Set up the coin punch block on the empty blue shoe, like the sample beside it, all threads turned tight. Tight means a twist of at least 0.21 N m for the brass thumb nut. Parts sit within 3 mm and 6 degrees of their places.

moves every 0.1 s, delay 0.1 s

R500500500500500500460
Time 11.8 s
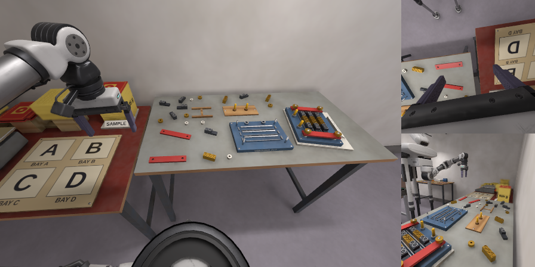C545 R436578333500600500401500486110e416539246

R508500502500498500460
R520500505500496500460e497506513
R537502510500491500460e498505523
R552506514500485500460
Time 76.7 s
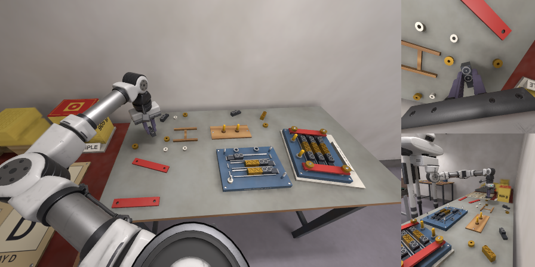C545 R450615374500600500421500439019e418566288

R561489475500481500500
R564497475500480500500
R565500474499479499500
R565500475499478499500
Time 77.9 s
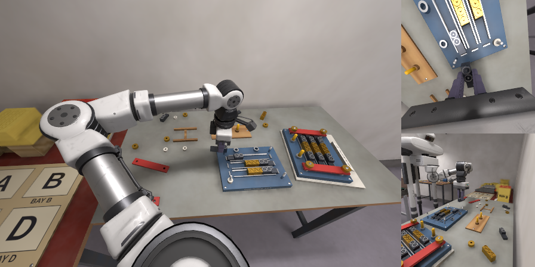C545 R524612344500600500492500400019e437552310

R544509483500489499500
R526515490500493499500
R511512496
R503505499
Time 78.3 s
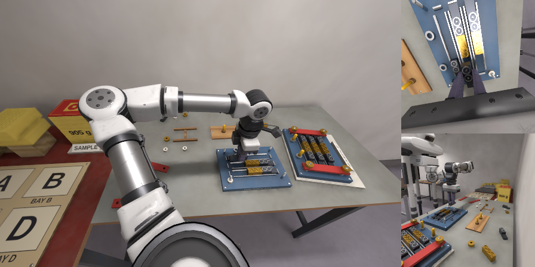C545 R540617338500600500506500400019e451550321

hold
hold
hold
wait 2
R499507500
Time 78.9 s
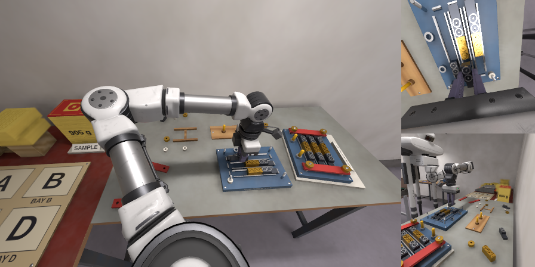C545 R540617338500600500506500400019e451550321

R498514500500500501500
R499516500
R500513500
R501512500
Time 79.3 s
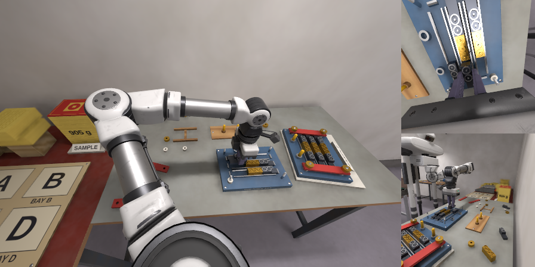C545 R540623338499600500506500400019e451552322

R502512500
R502512500
R501511500
R500507500
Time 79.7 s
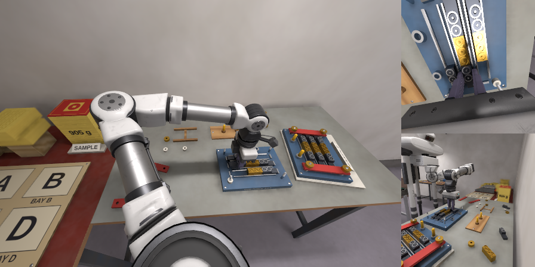C545 R540628338499600500506500400019e452554323

hold
hold
R500500499500500500510
R500500500500500500508
hold
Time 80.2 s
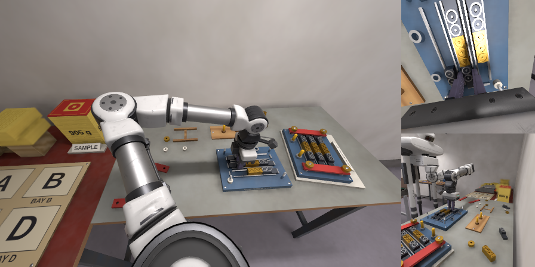C545 R540629338499600500506500400019e452555323

R500500500
hold
hold
hold
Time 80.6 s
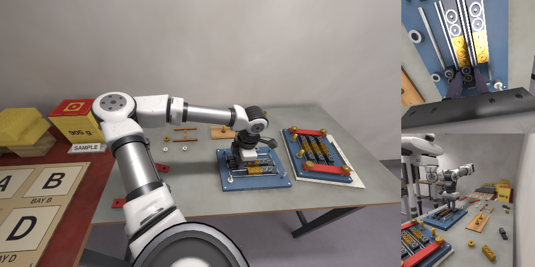C545 R540629338499600500506500400027e452555323

hold
R500488500
R498476501500499500507
R485468507500495500500
R470469513500489500500
